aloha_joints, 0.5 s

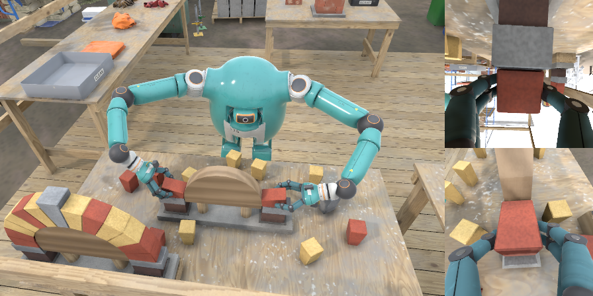R joints 85 84 -69 87 140 -66 10, 528 -256 919, 1 70 -71, 100 -1 0, 54, tips 0 -37 145, 12 35 147, -12 35 146. L joints 73 75 -63 87 -19 58 -6, 526 167 918, 1 -94 -34, 100 1 0, 54, tips 0 36 145, 12 -35 146, -12 -35 147. Torso joints 419. Base. Camera 1215 91 1795, -72 -14 -68, -15 99 -4
[1.280, 1.317, -1.102, 1.520, -0.325, 1.004, -0.104, 0.43, 0.000, 0.036, 0.145, 0.012, -0.035, 0.146, -0.012, -0.035, 0.147, 1.489, 1.463, -1.210, 1.519, 2.437, -1.151, 0.173, 0.43, 0.000, -0.037, 0.145, 0.012, 0.035, 0.147, -0.012, 0.035, 0.146, 0.419, 0.000, 0.000, 0.000]

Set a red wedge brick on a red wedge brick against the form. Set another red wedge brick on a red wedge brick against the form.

[1.261, 1.352, -1.083, 1.484, -0.306, 1.074, -0.126, 0.61, 0.000, 0.047, 0.145, 0.012, -0.046, 0.146, -0.012, -0.047, 0.146, 1.487, 1.495, -1.189, 1.478, 2.454, -1.222, 0.139, 0.61, 0.000, -0.048, 0.145, 0.012, 0.047, 0.147, -0.012, 0.047, 0.146, 0.419, 0.000, 0.000, 0.000]
